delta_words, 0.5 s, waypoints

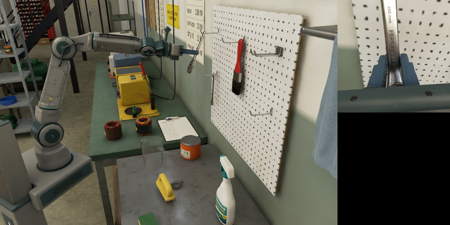R 109 277 1251, 96 20 20, 24 -17 -96, 21. Camera 861, -2 42 91, 100 5 0

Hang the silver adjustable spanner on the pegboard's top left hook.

R right 25 down 7 away 4 tipaway 1 cw 2 tipright 13 close 21
